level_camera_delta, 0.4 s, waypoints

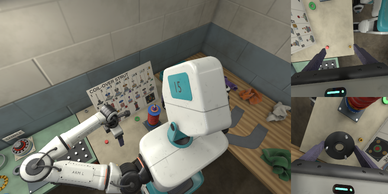R 209 976 667, 0 100 0, -83 0 56, 111. L -150 828 341, 0 100 0, 58 0 -81, 106. Base. Camera 1856, 2 80 61, 100 -2 0

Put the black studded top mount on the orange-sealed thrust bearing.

R435385516501466500489 L500500500 B500500500
